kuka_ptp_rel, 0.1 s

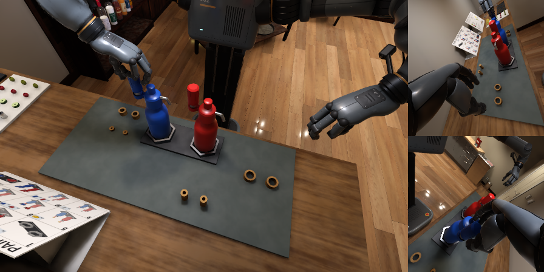R joints 104 82 -86 104 143 -71 -60, 513 -168 299, 3 0 -100, -15 99 -1, 48, tips 17 14 123, 27 79 124, 6 79 124, -13 40 67. L joints 85 101 -71 98 133 -71 -44, 540 368 308, 0 0 -100, -51 86 0, 48, tips 17 -15 124, 26 -79 124, 6 -79 125, -13 -40 66. Torso joints 720. Base. Camera 910 147 704, -54 -13 -83, -28 96 4

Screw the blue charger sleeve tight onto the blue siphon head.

R: PTP_REL {A1 0.33, A2 -3.09, A3 -0.21, A4 -3.60, A5 1.42, A6 -5.54, A7 -7.85}
R: GRIP(49.1)
L: PTP_REL {A1 0.03, A2 0.09, A3 0.03, A4 0.08, A5 0.02, A6 -0.02, A7 0.03}
L: GRIP(47.1)
